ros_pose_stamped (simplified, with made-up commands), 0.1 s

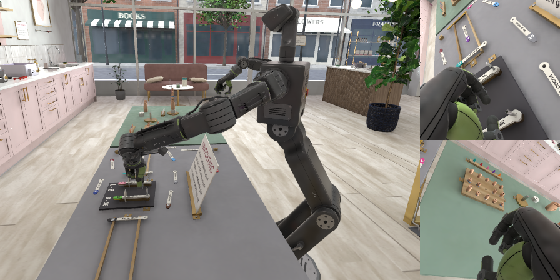R 431 -367 268, 1 0 -100, 98 20 1, 8, tips 18 30 107, 18 63 108, 6 43 74, -10 41 66, -21 39 60. L 429 490 61, 0 0 -100, -52 85 0, 8, tips 18 -30 107, 18 -64 108, 6 -43 74, -10 -40 66, -22 -39 60. Base. Camera -158 1262 561, 36 -88 -32, -92 -39 2
right_pose: {position: {x: 0.4306, y: -0.3673, z: 0.2678}, orientation: {x: 0.632, y: 0.775, z: 0.003, w: 0.004}}
right_gripper: {position: 0.0082}
right_thumb: {thumb_x: 0.0176, thumb_y: 0.0301, thumb_z: 0.1069}
right_index: {index_x: 0.0180, index_y: 0.0634, index_z: 0.1080}
right_middle: {middle_x: 0.0060, middle_y: 0.0433, middle_z: 0.0741}
right_ring: {ring_x: -0.0096, ring_y: 0.0406, ring_z: 0.0657}
right_little: {little_x: -0.0211, little_y: 0.0387, little_z: 0.0598}
left_pose: {position: {x: 0.4286, y: 0.4903, z: 0.0610}, orientation: {x: 0.272, y: -0.962, z: 0.001, w: 0.001}}
left_gripper: {position: 0.0084}
left_thumb: {thumb_x: 0.0178, thumb_y: -0.0301, thumb_z: 0.1066}
left_index: {index_x: 0.0179, index_y: -0.0638, index_z: 0.1079}
left_middle: {middle_x: 0.0064, middle_y: -0.0433, middle_z: 0.0744}
left_ring: {ring_x: -0.0101, ring_y: -0.0400, ring_z: 0.0661}
left_little: {little_x: -0.0216, little_y: -0.0390, little_z: 0.0597}
base: {forward: 0.0000, left: 0.0000, turn_left: 0.000}

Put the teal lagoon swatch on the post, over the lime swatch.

right_pose: {position: {x: 0.4308, y: -0.3675, z: 0.2677}, orientation: {x: 0.632, y: 0.775, z: 0.003, w: 0.003}}
right_gripper: {position: 0.0080}
right_thumb: {thumb_x: 0.0177, thumb_y: 0.0292, thumb_z: 0.1068}
right_index: {index_x: 0.0180, index_y: 0.0632, index_z: 0.1079}
right_middle: {middle_x: 0.0057, middle_y: 0.0435, middle_z: 0.0738}
right_ring: {ring_x: -0.0097, ring_y: 0.0406, ring_z: 0.0654}
right_little: {little_x: -0.0205, little_y: 0.0388, little_z: 0.0591}
left_pose: {position: {x: 0.4428, y: 0.4656, z: 0.0767}, orientation: {x: 0.272, y: -0.962, z: 0.002, w: 0.001}}
left_gripper: {position: 0.0090}
left_thumb: {thumb_x: 0.0178, thumb_y: -0.0298, thumb_z: 0.1066}
left_index: {index_x: 0.0181, index_y: -0.0640, index_z: 0.1079}
left_middle: {middle_x: 0.0057, middle_y: -0.0434, middle_z: 0.0742}
left_ring: {ring_x: -0.0101, ring_y: -0.0399, ring_z: 0.0659}
left_little: {little_x: -0.0214, little_y: -0.0390, little_z: 0.0598}
